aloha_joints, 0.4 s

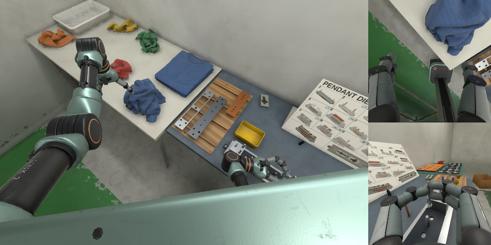R joints -14 -1 77 98 107 28, 216 -454 125, -32 -95 0, -95 32 0, 0, tips 0 -10 130, 12 7 131, -12 7 131. L joints 51 0 48 0 -99 90, 658 238 217, 0 0 -100, 0 -100 0, 126, tips 0 75 145, 12 -74 147, -12 -74 147. Torso joints 863. Base. Camera 121 -8 807, 50 -7 -87, -14 -99 0
[0.891, 0.000, 0.838, -0.001, -1.728, 1.571, 1.00, 0.000, 0.075, 0.145, 0.012, -0.074, 0.147, -0.012, -0.074, 0.147, -0.247, -0.011, 1.349, 1.711, 1.866, 0.496, 0.00, 0.000, -0.010, 0.130, 0.012, 0.007, 0.131, -0.012, 0.007, 0.131, 0.863, 0.000, 0.000, 0.000]

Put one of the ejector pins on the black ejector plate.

[0.891, 0.000, 0.839, 0.000, -1.729, 1.571, 1.00, 0.000, 0.075, 0.145, 0.012, -0.074, 0.147, -0.012, -0.074, 0.147, -0.172, -0.011, 1.149, 1.751, 1.846, 0.629, 0.00, 0.000, -0.005, 0.126, 0.012, 0.002, 0.128, -0.012, 0.002, 0.128, 0.863, 0.000, 0.000, 0.001]
